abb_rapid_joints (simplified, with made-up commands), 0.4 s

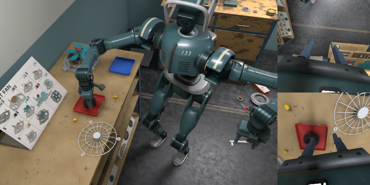R joints 72 43 -64 88 -103 103 -92, 515 -253 117, 0 0 -100, 73 68 0, 56. L joints 83 108 -69 119 -81 101 -149, 266 484 196, 0 0 -100, -31 95 0, 60. Torso joints 414. Base. Camera 907 467 1065, -49 -45 -75, -66 75 -2
T_ROB_R: MoveAbsJ [72.0,43.4,-63.8,88.2,-103.5,102.9,-92.5], v10, fine, tool0;
T_ROB_R: g_MoveTo 56.3;
T_ROB_L: MoveAbsJ [82.8,107.7,-69.5,119.2,-81.2,101.0,-149.1], v10, fine, tool0;
T_ROB_L: g_MoveTo 60.0;
Set_torso [413.5];
Set_base [0.0,0.0,0.0];

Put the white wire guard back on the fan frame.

T_ROB_R: MoveAbsJ [74.1,26.7,-66.8,70.1,-109.0,99.5,-79.6], v300, fine, tool0;
T_ROB_L: MoveAbsJ [82.9,107.7,-69.5,119.2,-81.2,100.9,-149.1], v10, fine, tool0;
